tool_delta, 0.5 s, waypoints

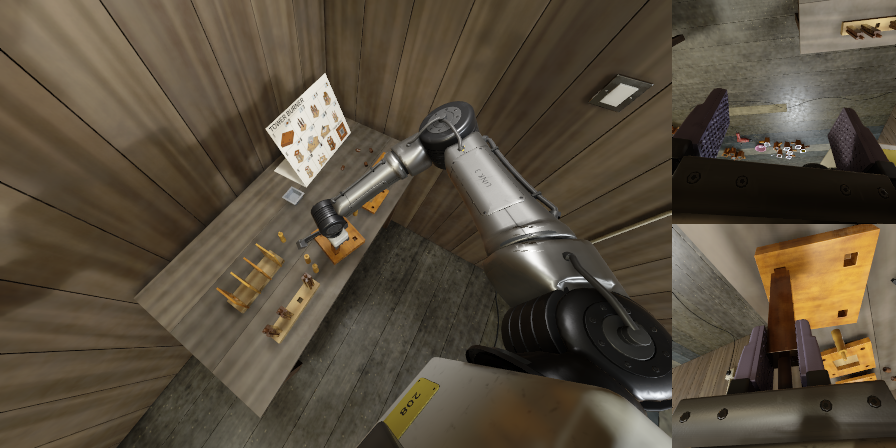R -2 686 297, 11 99 9, -61 0 79, 24. L -414 186 -162, 0 100 0, 76 0 65, 94. Base. Head -40 63. Camera 1652, 0 89 46, 100 0 0

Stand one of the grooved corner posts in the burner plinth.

R501500512500500500476 L500500500 B500500500 E500500
